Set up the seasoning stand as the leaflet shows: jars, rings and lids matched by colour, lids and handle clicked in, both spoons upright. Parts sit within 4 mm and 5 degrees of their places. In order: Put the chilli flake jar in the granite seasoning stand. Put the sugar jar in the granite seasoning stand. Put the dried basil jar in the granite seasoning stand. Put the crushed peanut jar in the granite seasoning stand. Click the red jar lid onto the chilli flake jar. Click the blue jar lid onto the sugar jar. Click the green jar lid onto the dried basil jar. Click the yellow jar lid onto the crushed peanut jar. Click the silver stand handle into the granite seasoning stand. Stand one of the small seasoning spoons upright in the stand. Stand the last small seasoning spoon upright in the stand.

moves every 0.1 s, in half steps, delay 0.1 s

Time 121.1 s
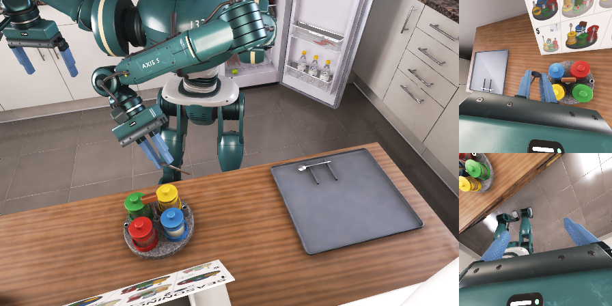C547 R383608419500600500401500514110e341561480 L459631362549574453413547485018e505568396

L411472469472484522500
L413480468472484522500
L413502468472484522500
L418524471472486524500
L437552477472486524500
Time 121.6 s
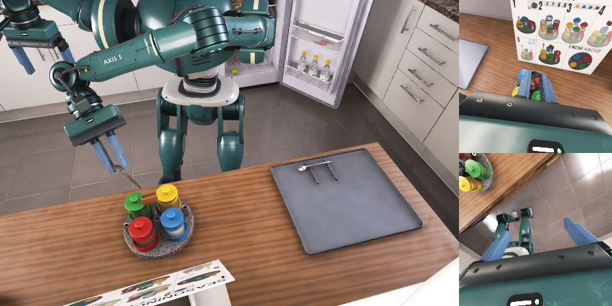C547 R383608419500600500401500514110e341561480 L436627354542570442410522462018e486572401

L458574483474488524500
L478586491481492519500e487566486
L492588496489496512500e498566482
L500572500e503558484
L500548500e501542491
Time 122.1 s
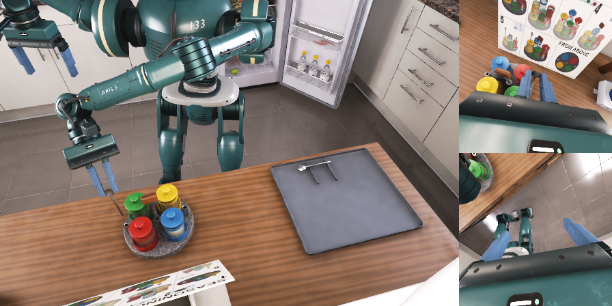C547 R383608419500600500401500514110e341562480 L428647351536566434412500452018e478588400

L500524500e501524496
L500510500
hold
hold
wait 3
L500498500
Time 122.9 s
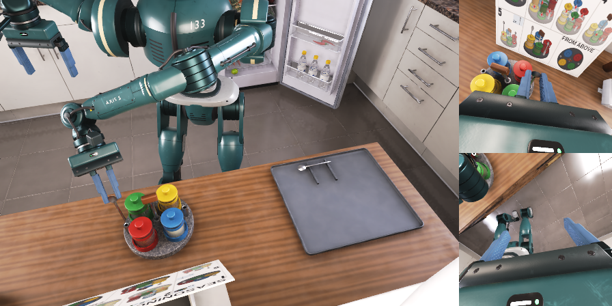C547 R383608419500600500401500514110e341561480 L428652351536566434412501452018e478594399

hold
hold
hold
L499514498499498503500
L499528498496496506500
L500534500
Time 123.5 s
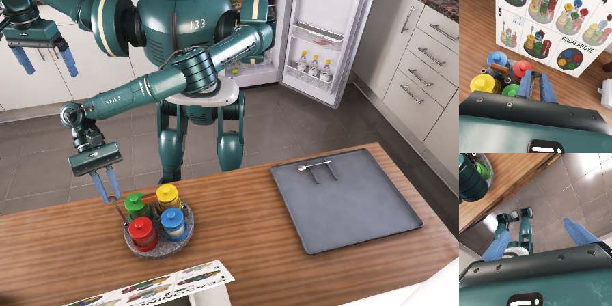C547 R383608419500600500401500514110e341561480 L428652350536566434412500452018e478594399

L501530502e503526497
L500532500e505536496
L500538500e499536498
L500538500
L500534500
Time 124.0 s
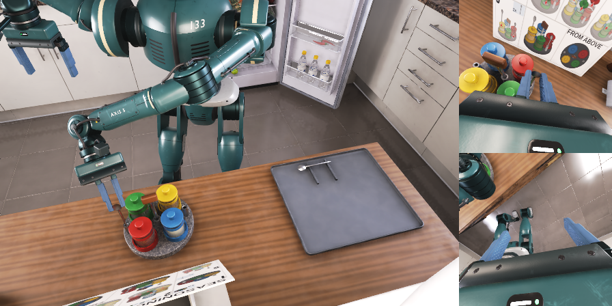C547 R383608419500600500401500514110e341562480 L428662350536565433413498451018e478602399

L500520500501500502500
L500508500
hold
hold
L500500500500500500514
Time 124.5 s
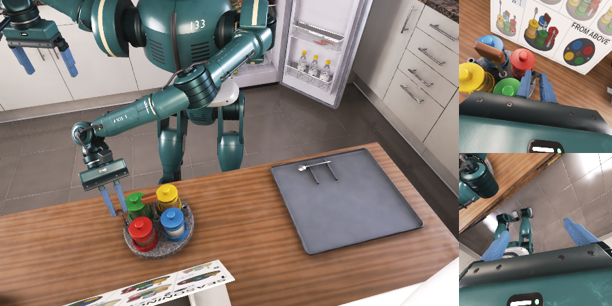C547 R383608419500600500401500514110e341562480 L428666350535566433413497451018e478605399

hold
hold
hold
hold
hold
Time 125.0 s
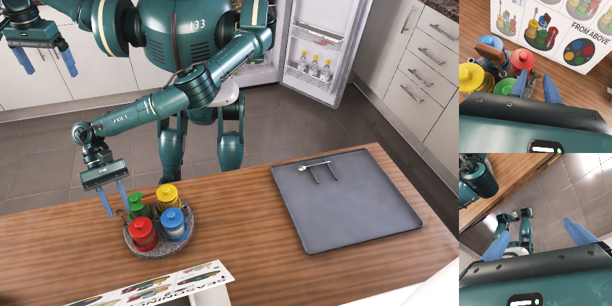C547 R383608419500600500401500514110e341562480 L428666350535566433413497451032e478605399

hold
L500476500
L500450500501500497500
L504424501506502494500
L515410506513506487503
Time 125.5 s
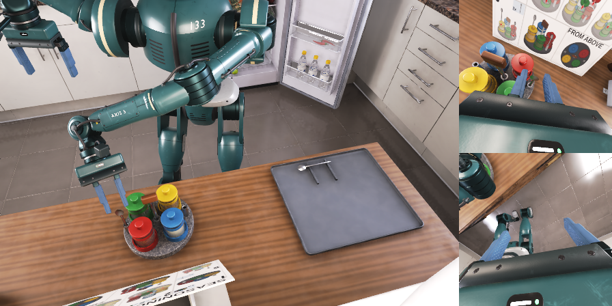C547 R383608419500600500401500514110e341562480 L428659350536566434413499451032e478602398

L543418519520514478500
L572438532528518471500
L593472542533520467500e573458473
L603498547536520469500e576450480
L605520548536522471500e571442491
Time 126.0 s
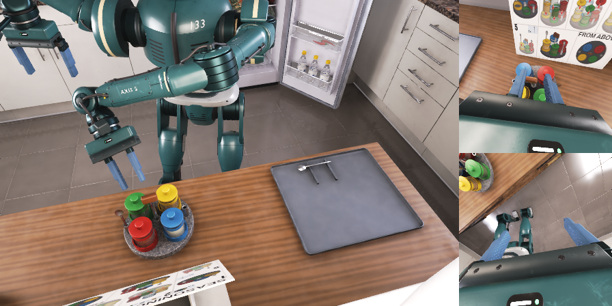C547 R383608419500600500401500514110e341562480 L444644358542571444410528467035e491589393

L608530550536522471500e569460491
L608536550539520472500e570486489
L605540548540520474500
L604542549538522476500
L602540550541524478500
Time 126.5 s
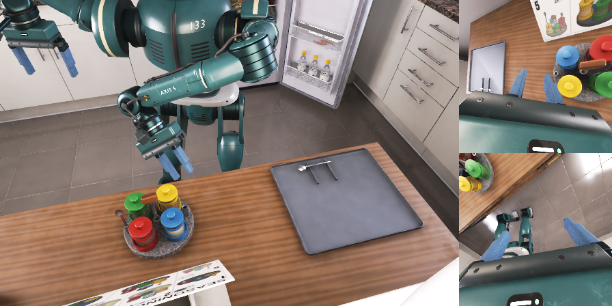C547 R383608419500600500401500514110e341562480 L472652370551576459417555500035e511581390

L604540549541524478500
L604540549542524479500e570510501
L604542549542524481500
L602538550543524483500
L602538550542522486500
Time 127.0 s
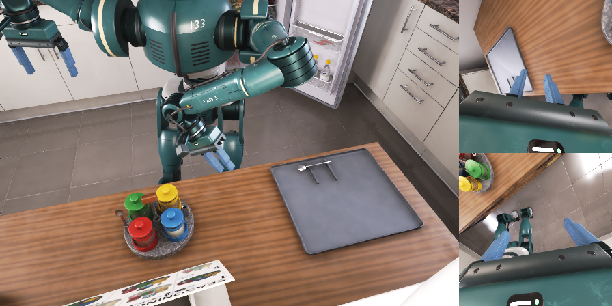C547 R383608419500600500401500514110e341561480 L499662383557578476432562540035e531583389

L601536548542524488500
L599536549543524490500
L599536549543524490500
L600536546542524492500
L601536548544524493500
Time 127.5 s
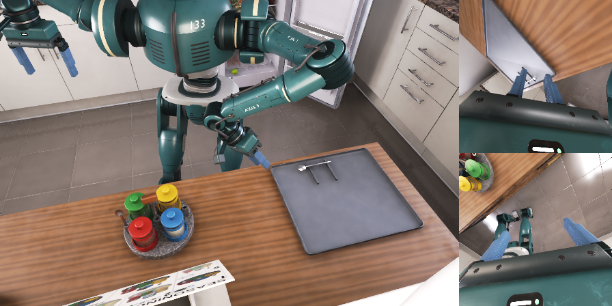C547 R383608419500600500401500514110e341562480 L526672396562578493451545575035e553588394

L598536547543524496500e589542556
L597538547543524496500e592554566
L593538544541522496500e587556574
L581534538538520500500e571548571
L561530530530516500500e550538561
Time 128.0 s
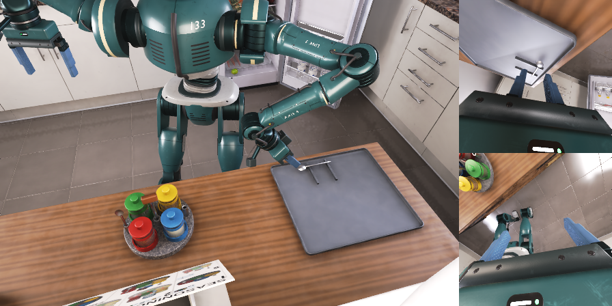C547 R383608419500600500401500514110e341562480 L551682408564576511470512595035e576599410

L541522520519512500500e528526539
L520512510e513516521
Le504504507
L499500498500500500500
hold
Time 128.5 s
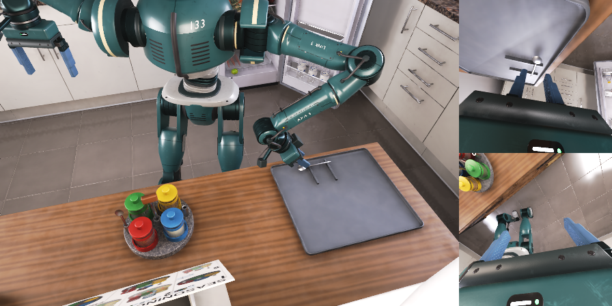C547 R383608419500600500401500514110e341562480 L559686412565574515477500597035e584605420

hold
hold
L500518500500500500496
L501534497500498500500
L501538497
L499532498e497526499
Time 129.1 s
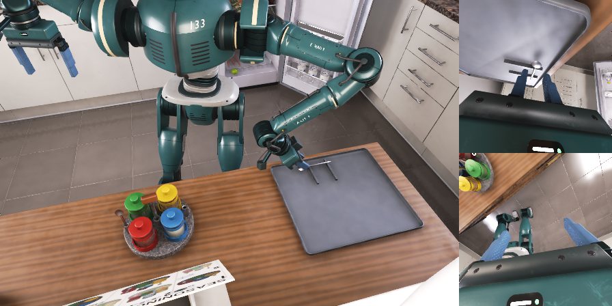C547 R383608419500600500401500514110e341561480 L559689411565574516476500597031e583606418

L500518500
hold
L499500498
L498500501501500502469
hold
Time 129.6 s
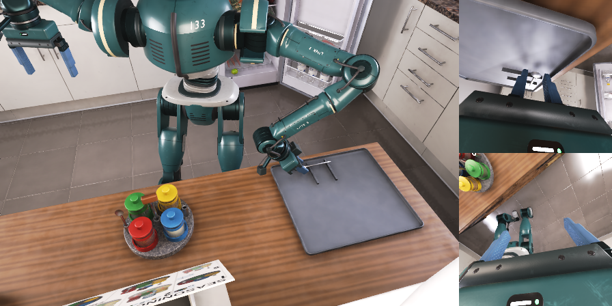C547 R383608419500600500401500514110e341562480 L559693411565574516476500597031e582610418

L500500500
hold
hold
hold
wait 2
L500478500
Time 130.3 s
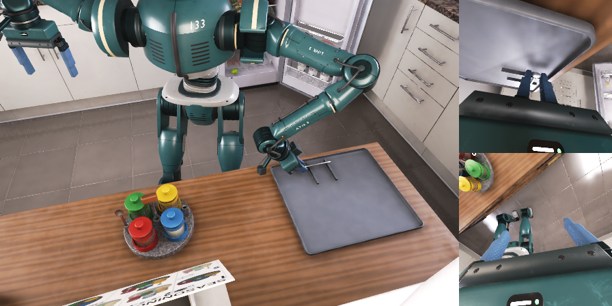C547 R383608419500600500401500514110e341562480 L559693411565575516476500597018e583610418

L497454497503502501500
L474442486514506510500
L447442476527512523500
L424448463536518532500
L411456456538520538500
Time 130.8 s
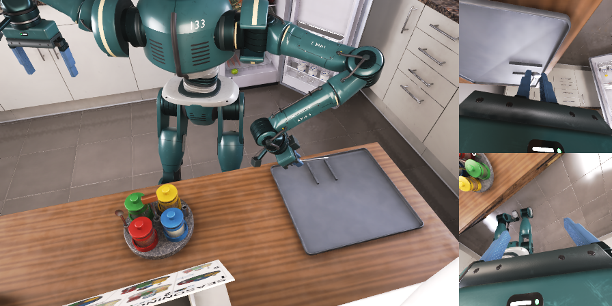C547 R383608419500600500401500514110e341562480 L551681407557579523483485597018e583605419

L405462452537522540500
L403464453536524543500e458486451
L401466451533524546500e453488455
L401466451531524547500e453494457
L403466451527524548500e452504459
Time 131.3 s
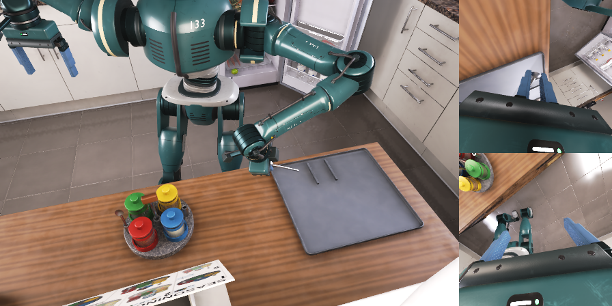C547 R383608419500600500401500514110e341561480 L525671395531586541516453587018e573601406

L403466451524524551500e452504464
L401466451520524552500
L401466451518524553500
L400464450514524554500
L402464449512522555500
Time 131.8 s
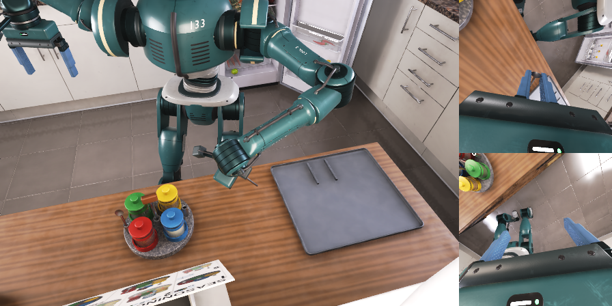C547 R383608419500600500401500514110e341561480 L499661382502583555557453568018e559603396

L402464449509522556500e438516473
L402466449507520557500e432518475
L407470451504518554500e432520479
L418476458502514548500e435516482
L436486467498510537500e447514488
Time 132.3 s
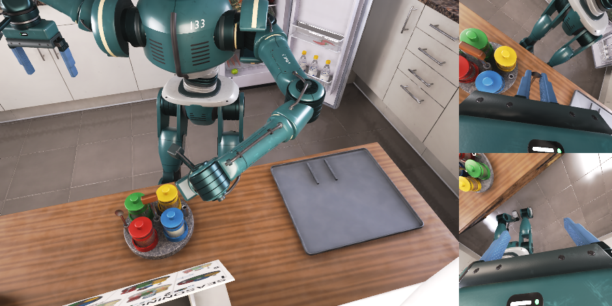C547 R383608419500600500401500514110e341561480 L474652369473572564584486552018e541608389

L458496476498506524500
L479502488498504513500
hold
hold
hold
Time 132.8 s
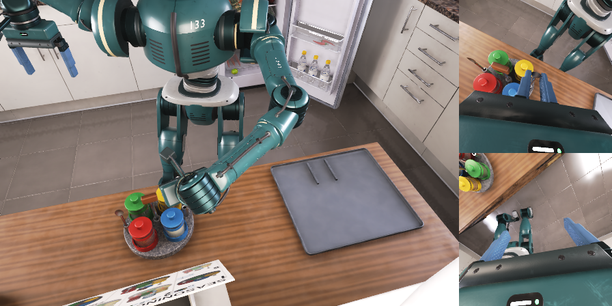C547 R383608419500600500401500514110e341561480 L466651365465568564588500548018e532611387

hold
L501514502504500499500
L499528504508500499500
L499534503
L500532500
L500534500
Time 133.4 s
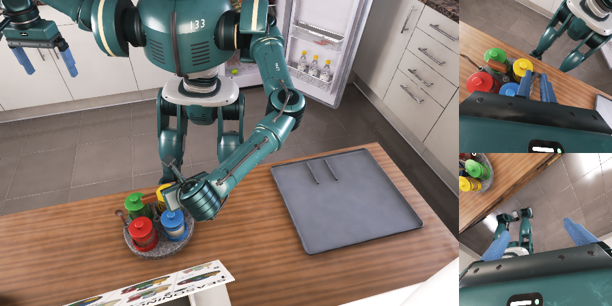C547 R383608419500600500401500514110e341561480 L466655365465565567588498548018e530614388

L501538502
L500538500
L500534500
L500522500
L500508500
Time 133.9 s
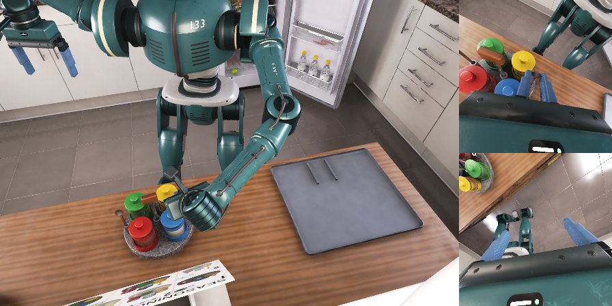C547 R383608419500600500401500514110e341561480 L466665365465566567588498548018e529619388

L500500500
hold
L500500500500500500514
hold
hold
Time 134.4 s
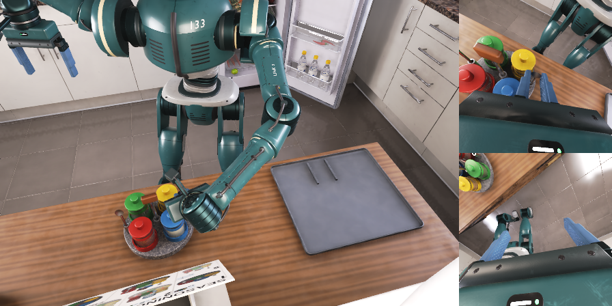C547 R383608419500600500401500514110e341561480 L466666365465566567588498548024e528619388

hold
hold
hold
hold
hold
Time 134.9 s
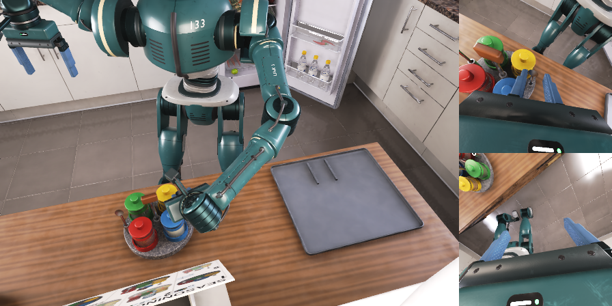C547 R383608419500600500401500514110e341561480 L466666365465566567588498548032e528619388

L500478500e505482496
L500454500
L504428499
L511418501500500500540
L541428503500500500540
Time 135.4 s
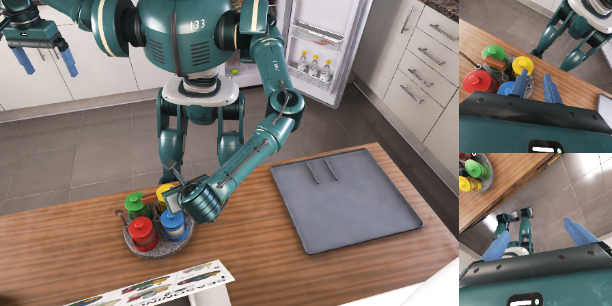C547 R383608419500600500401500514110e341562480 L466655365465566567588498548032e530615388

L575452508500500500540e570476512
L599476511502500499535e581486521
L603492511e579492526
L596500509
L585500509500502500500
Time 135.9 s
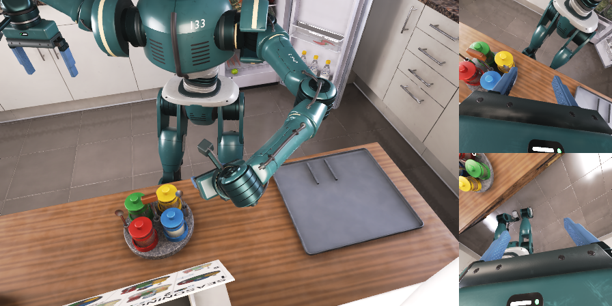C547 R383608419500600500401500514110e341561480 L488646367465566567588498548076e548609391

L566498507
L546500505
L522500503
hold
hold
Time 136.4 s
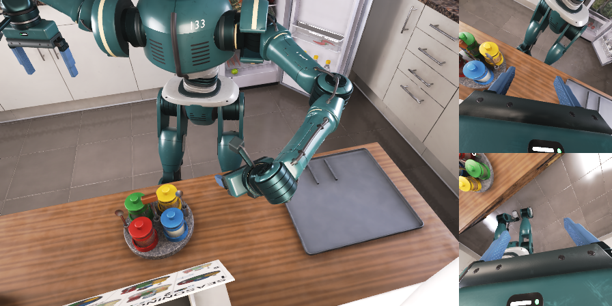C547 R383608419500600500401500514110e341562480 L500646369465566567588498548080e558609396

hold
L500500500
hold
hold
hold
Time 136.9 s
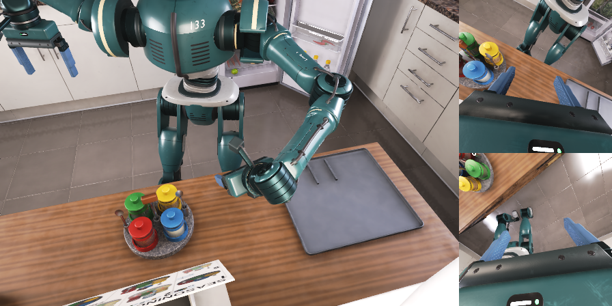C547 R383608419500600500401500514110e341561480 L500646369465566567588498548080e558609396

hold
hold
hold
hold
hold
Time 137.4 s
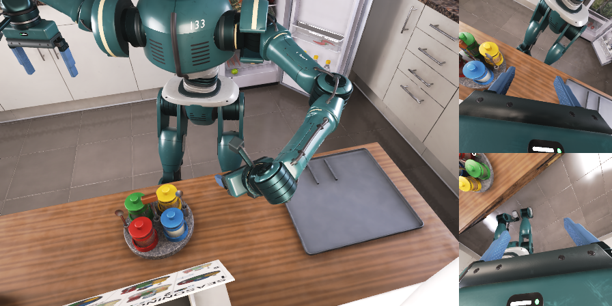C547 R383608419500600500401500514110e341561480 L500646369465566567588498548080e558609396

done
